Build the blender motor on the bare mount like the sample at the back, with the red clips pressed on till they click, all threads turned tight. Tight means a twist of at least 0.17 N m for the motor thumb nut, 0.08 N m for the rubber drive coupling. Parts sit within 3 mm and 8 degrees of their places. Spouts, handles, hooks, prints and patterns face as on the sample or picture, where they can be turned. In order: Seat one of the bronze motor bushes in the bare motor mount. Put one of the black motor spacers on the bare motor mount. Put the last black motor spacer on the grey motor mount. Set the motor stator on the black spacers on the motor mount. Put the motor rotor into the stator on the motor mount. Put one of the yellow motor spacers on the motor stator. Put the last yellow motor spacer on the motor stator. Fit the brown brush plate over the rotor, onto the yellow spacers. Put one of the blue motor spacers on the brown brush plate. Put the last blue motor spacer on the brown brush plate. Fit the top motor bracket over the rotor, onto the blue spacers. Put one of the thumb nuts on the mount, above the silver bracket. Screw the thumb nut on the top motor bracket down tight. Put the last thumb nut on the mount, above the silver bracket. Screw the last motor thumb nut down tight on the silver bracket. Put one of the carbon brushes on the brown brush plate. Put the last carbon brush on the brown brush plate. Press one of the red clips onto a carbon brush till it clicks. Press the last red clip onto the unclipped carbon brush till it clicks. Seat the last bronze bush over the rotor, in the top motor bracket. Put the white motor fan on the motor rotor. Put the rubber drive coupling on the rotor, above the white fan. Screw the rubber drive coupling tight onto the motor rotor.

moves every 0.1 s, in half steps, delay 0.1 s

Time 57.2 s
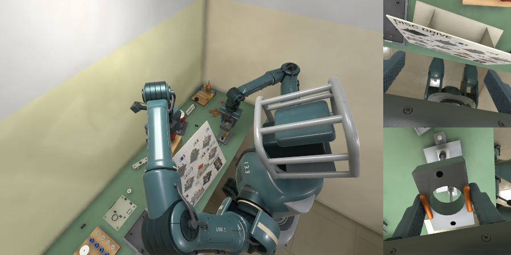C553 R550708415499600500583501445058e619642443 L478633339500600499555500583110e491591266

R501554498
R503556499
R503548499
R501536498
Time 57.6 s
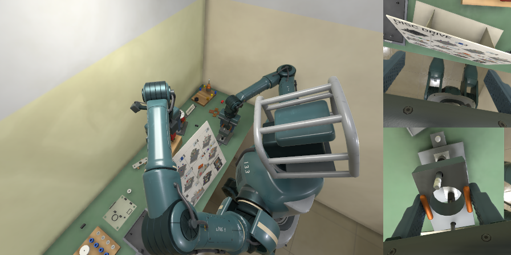C553 R550720415499600500583501445058e616645444 L478633339500600499555500584110e491591266

R501522498
R501508498
R501500498
hold
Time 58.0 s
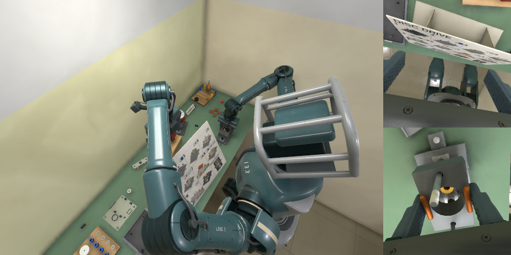C553 R550724415500600500583501445057e615646444 L478633339500600499555500583110e491591266

hold
R501500498500500500510
R501500498500500500506
hold
hold
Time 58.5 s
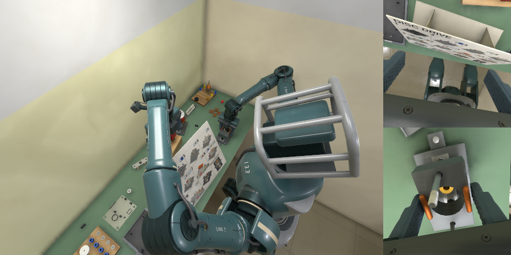C553 R550724415499600500583501445064e615646444 L478633339500600499555500583110e491591266

R500498500
R500490500
R500478500
R500460500
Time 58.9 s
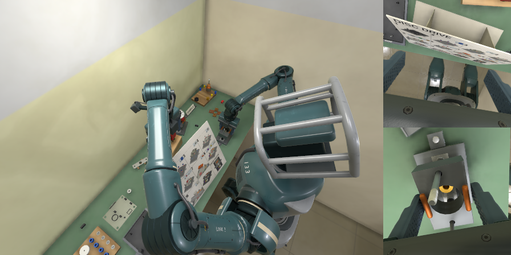C553 R550722415499600500583501445063e616646444 L478633339500600499555500583110e491591266

R502450501
R502456501
R500472500
R500488500
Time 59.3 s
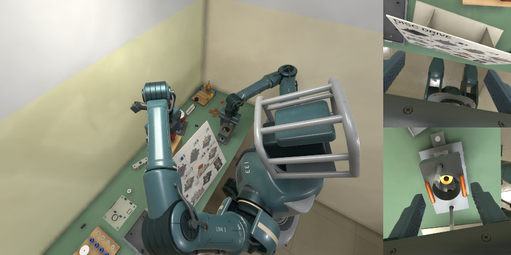C553 R550713415499600500583501445063e618644443 L478633339500600499555500584110e491591266

R500496500
hold
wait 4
R500502500
hold
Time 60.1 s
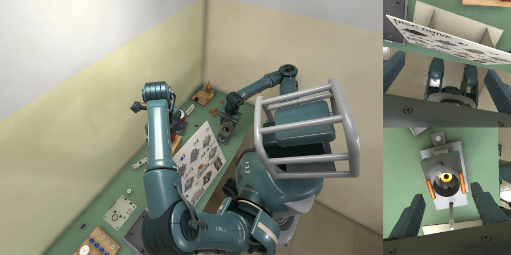C553 R550712415499600500583501445063e618644443 L478633339500600499555500584110e491591266

hold
hold
R500488504500502500465
R497472512499508502500
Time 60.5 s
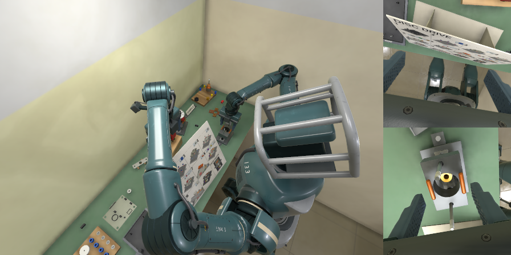C553 R550711415500600500583500444063e619644443 L478633339500600499555500583110e491591266

R491452534495522504500
R485440561491538507500
R478448589488552512500
R473466612487562513500
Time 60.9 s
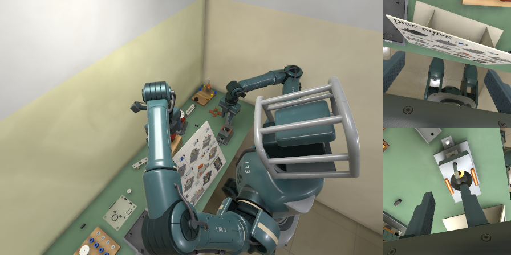C553 R547700427493600495565501424028e625645441 L478633339500600499555500583110e491591266

R471484624489566514500
R469494631493566517500
R468500632496566519500
R468500632498566520500
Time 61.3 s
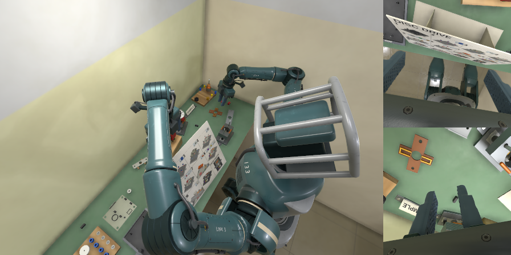C553 R541698455478597495521500402028e626646441 L478633339500600499555500583110e491591266

R467500634499566521500e481488505
R468500637502566520500
R469498640507566520500
R470500638508566518500
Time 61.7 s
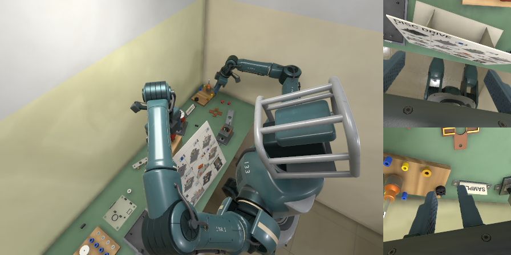C553 R535698485465593510472500404028e620644443 L478633339500600499555500584110e491591266

R472498634510564518500
R475498625511560516500
R480500593510544511500
R486500559508528507500
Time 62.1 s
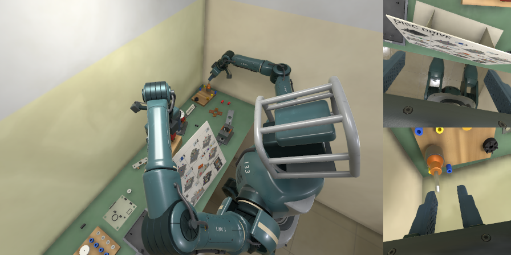C553 R531697511464588531435500424028e608644445 L478633339500600499555500584110e491591266

R493500528505514503500
hold
hold
hold
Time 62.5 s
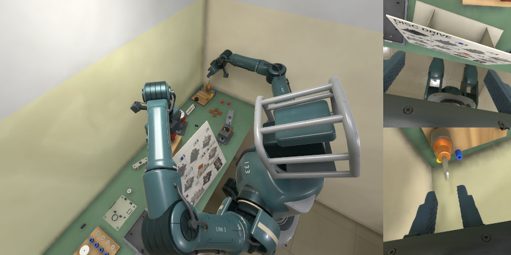C553 R530697514464587535430500429028e605644445 L478633339500600499555500584110e491591266

R498504499
R497512498
R495526497
R497540498
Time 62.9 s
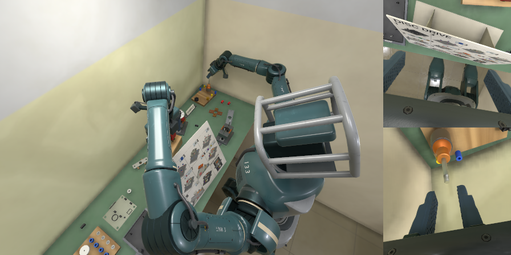C553 R529700514464586535430501429028e605645445 L478633339500600499555500584110e490591266

R498552499
R498560499
R500560500
R500554500e487512502
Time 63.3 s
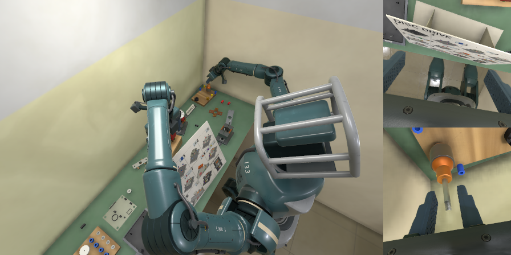C553 R529712514465587535430501428028e603649446 L478633339500600499555500583110e490591266

R500540500
R500524500
R501512498
hold
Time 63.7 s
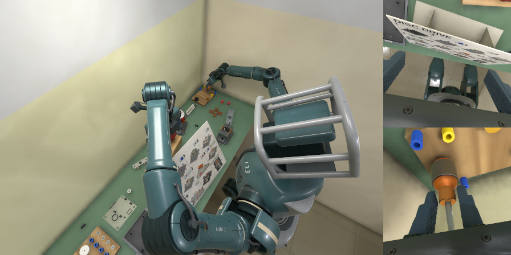C553 R529718514464586536430501428028e602650446 L478633339500600499555500583110e491591266

hold
hold
R500500500500500500471
hold
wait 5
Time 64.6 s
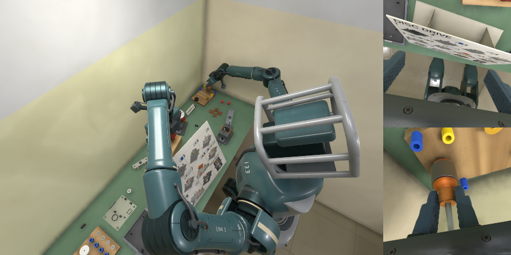C553 R529718514464586536430501428021e602650446 L478633339500600499555500583110e491591266

hold
R500494500
R500484500
R498462499
R497438494500496500500
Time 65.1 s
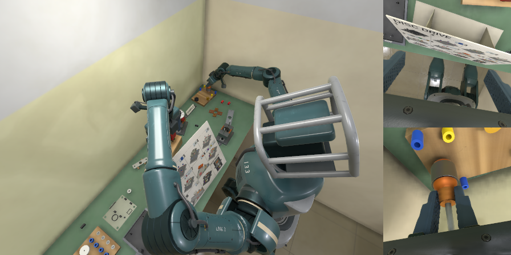C553 R529715514465587535430501428021e603649446 L478633339500600499555500583110e491591266

R491430472500486500500
R483444441502470501500
R476462411502454501500
R471476388500442500500
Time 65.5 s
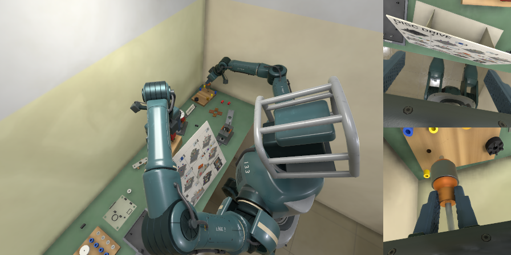C553 R526704502458587527447501415021e610646445 L478633339500600499555500584110e491591266

R470482373500436500500
R479486367500432500500
R490484367499432502500e532498493
R502484367499432502500
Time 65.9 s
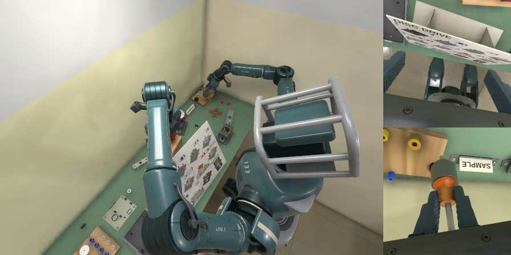C553 R521701474451587504493501400021e617646444 L478633339501600499555500584110e491591266

R515484367500432500500
R532486370500432500500
R545486376498432499500
R557486380498432499500
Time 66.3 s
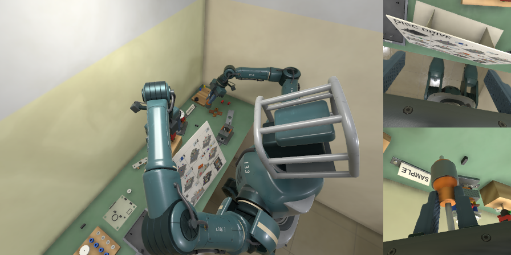C553 R527698447455587480542501409021e625648442 L478633339500600499555500583110e491592266

R566486384499432502500
R577486390497432501500
R578492400498436499500
R569500415498444499500
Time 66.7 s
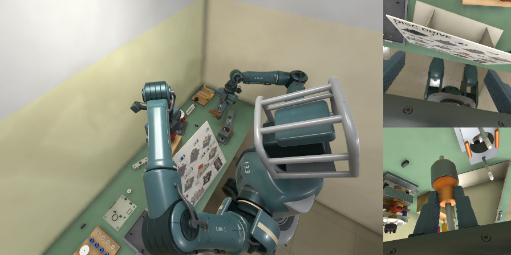C553 R542696423470587461580501441021e633651439 L478633339500600499555500583110e491591266

R553508438498460499500
R529512466498476499500
R514510485
hold
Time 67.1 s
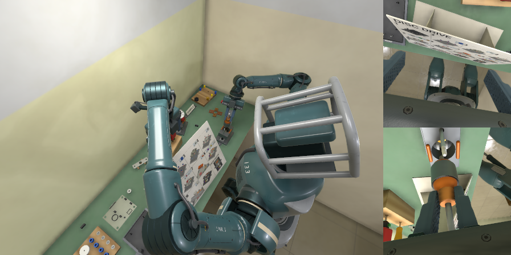C553 R549698414479587455591500458021e636652437 L478633339500600499555500583110e491591266

R500500500499500502500
R500498500
R500498500500500500500
R500498500
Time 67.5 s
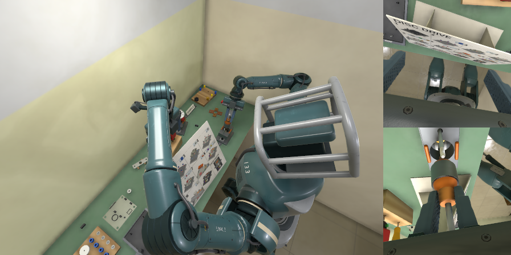C553 R549698414479587455591501458021e636652437 L478633339500600499555500583110e491591266

R500500500
R500508500
R500520500
R500532500
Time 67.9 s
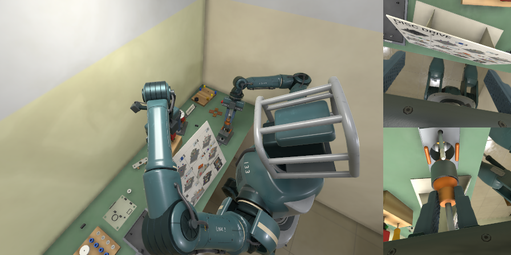C553 R549701414479587455591501458021e636652437 L478633339500600499555500584110e491591266

R500542500
R502544501
R502538501
R500528500
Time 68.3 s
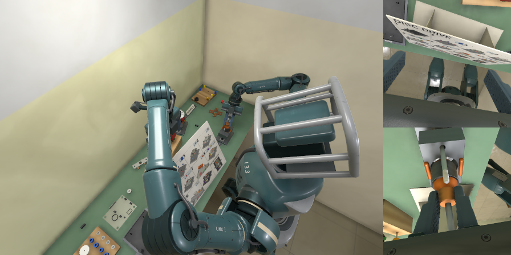C553 R549710414479587455591501458021e635653437 L478633339500600499555500583110e491591266

R500518500
R500514500
R500516500
R500514500
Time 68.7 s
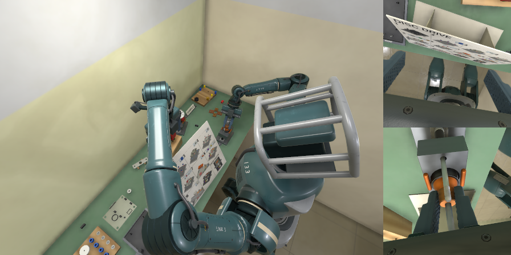C553 R549715414479587455591500458021e635654438 L478633339500600499555500583110e491591266

R500510500
R500504500
hold
hold
R500502500500500500510
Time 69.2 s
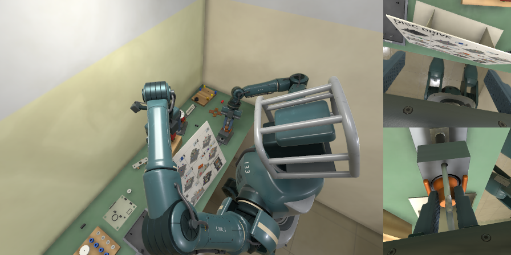C553 R549716414479587455591500458021e634654438 L478633339500600499555500583110e491591266

R500502500500500500507
hold
R500500500
R500490500
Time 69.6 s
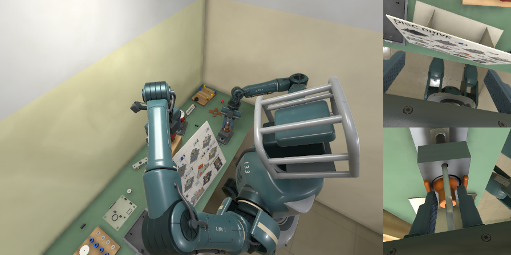C553 R549716414479587455591500458028e634654438 L478633339500600499555500583110e491591266

R500472500
R500444500
R499412502
R496406514498508499500
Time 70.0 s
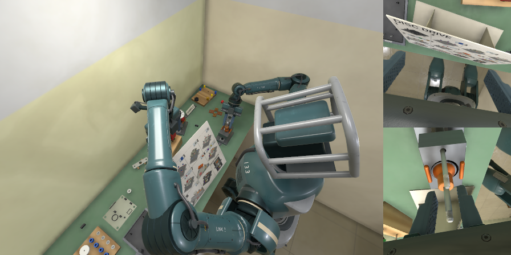C553 R549704414479587455591501458028e636653437 L478633339500600499555500584110e491591266

R489426535497522501500
R479462567496540502500
R469498596495558504500
R464522613495568504500
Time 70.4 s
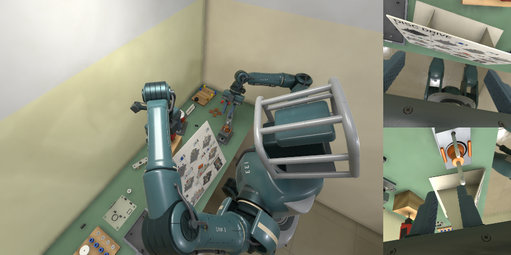C553 R545695428465585461575501434028e638653436 L478633339500600499555500583110e491592266

R464530620495570504500
R465532623497572505500
R465534626499572506500
R467534627500572507500
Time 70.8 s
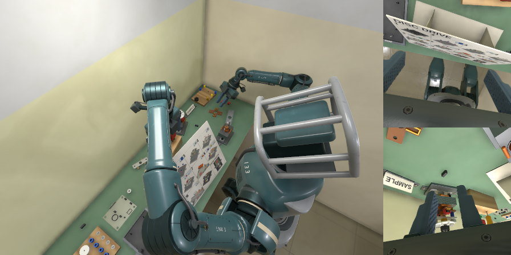C553 R537701454447583482531500405028e637653437 L478633339500600499555500583110e491591266

R467534627500574507500e474490513 Le500498500
R467534627500574507500
R469530628503572506500
R474536626503572506500
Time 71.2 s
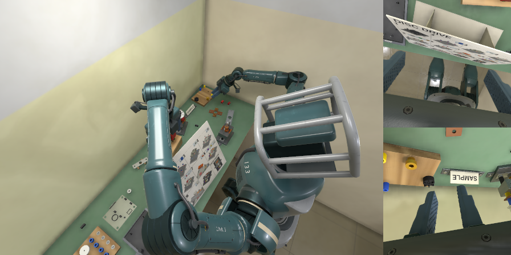C553 R531708482442580513478500403028e629651440 L478633339500600499555500584110e491591266

R473532628503574506500
R474532626504574505500
R474532626507572504500e397490518
R478534617507568504500
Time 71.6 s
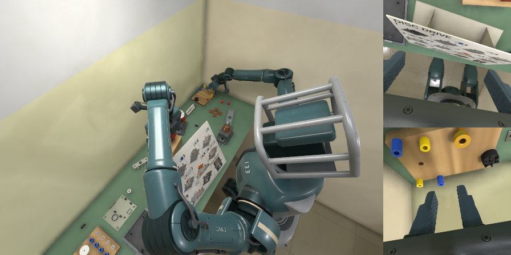C553 R526715510455577545430500429028e610650445 L478633339500600499555500583110e491591266

R481536603507560504500
R488538576505544503500
R492530542504526500500
R497518517503512499500
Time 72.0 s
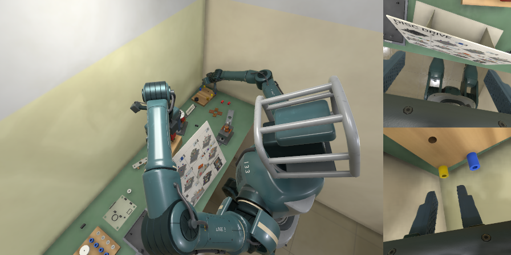C553 R523722526471574560410500456028e591654445 L478633339500600499555500584110e491591266

R500508504
hold
R498502499
hold
R498504499500500500493
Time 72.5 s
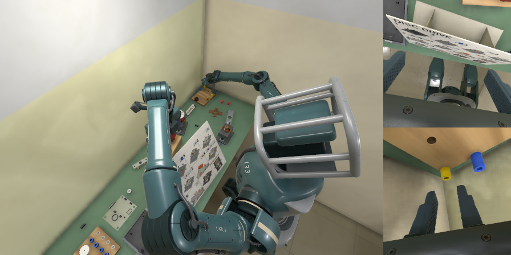C553 R523723527472574561410501457028e590655445 L478633339500600499555500584110e491591266

R498506499
R498514499
R498526499
R497530501
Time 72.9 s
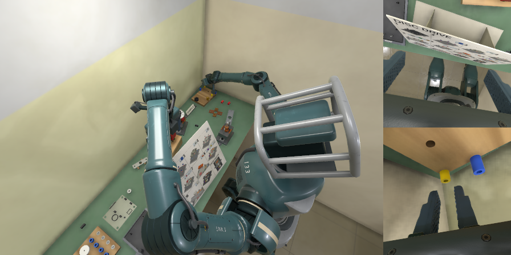C553 R523725527472574561410501457021e588657445 L478633339500600499555500584110e491591266

R499526502
R498516499
hold
R500500500
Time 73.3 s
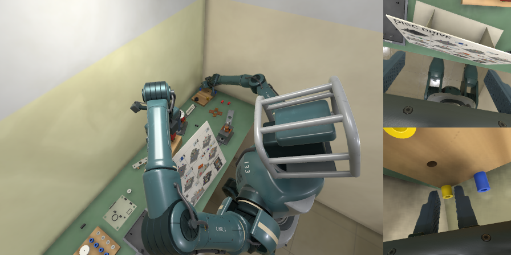C553 R523730527472574561410501457021e587659444 L478633339500600499555500583110e491591266

hold
hold
R500500500500500500479
hold
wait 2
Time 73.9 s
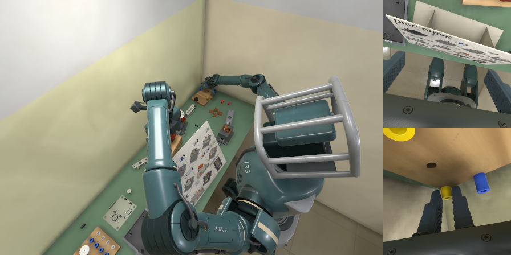C553 R523730527472574561410501457013e587659444 L478633339500600499555500583110e491591266

hold
hold
R501494498
R501486494500498500500
R507474481500490500500
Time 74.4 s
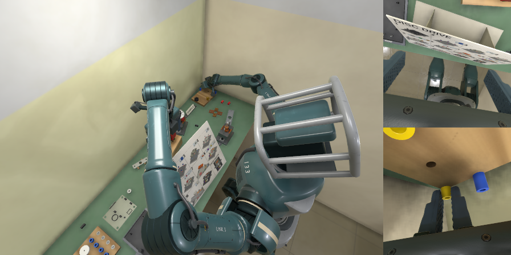C553 R523728526471574561410501457012e588658445 L478633339500600499555500584110e491591266

R515466455500476500500
R523464425498462499500
R529468399498450499500
R535470386500444500500
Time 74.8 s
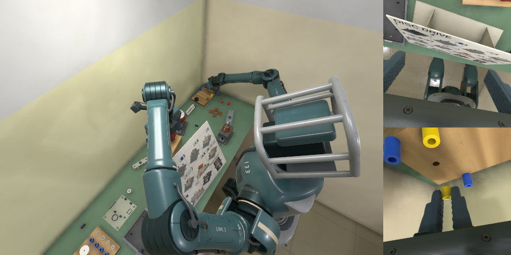C553 R527721511457574551424501435012e609651445 L478633339501600499555500583110e490591266

R535470381500440500500
R537472378500440500500
R537474378499440502500
R540472377497438501500
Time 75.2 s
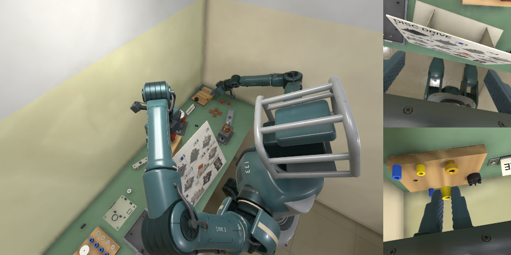C553 R536715482438574525464501407012e633653438 L478633339501600499555500584110e490591266

R540472377498438499500
R541472376500440500500
R541472376500440500500
R543472377498438499500e546522462
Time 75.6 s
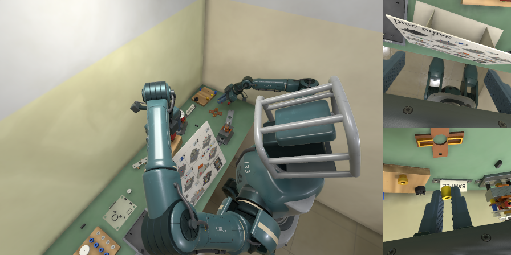C553 R544710458433574500502502400012e648656429 L478633339500600499555500584110e490591266

R544472378498438499500e543524463
R545474380498440499500e533520468
R544474386498444499500
R537478406498454499500
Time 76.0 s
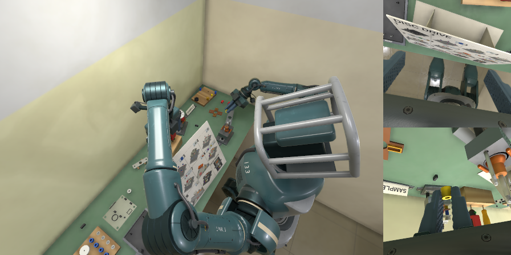C553 R553704433440575472544501410012e656661422 L478633339500600499555500583110e491591266

R526486436498468499500
R516492465497480501500
hold
hold
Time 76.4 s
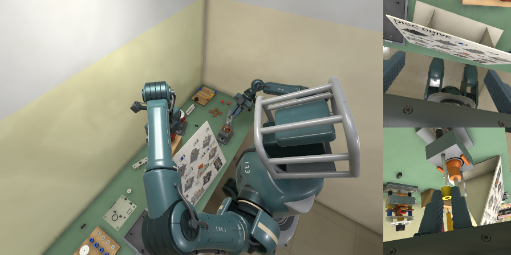C553 R557701423445574462558501419012e658661420 L478633339500600499555500583110e491591266

hold
R497502498
R491502495
R489502491
R489502491
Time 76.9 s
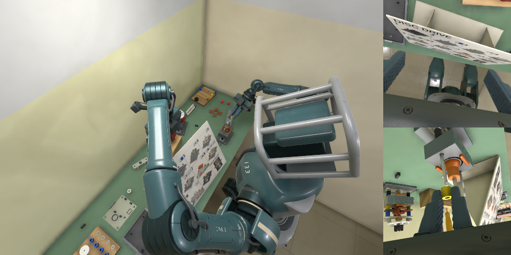C553 R555702423445574461558501419012e657661421 L478633339500600499555500583110e491591266

R492504493
R497506498
R498510499
R500512500
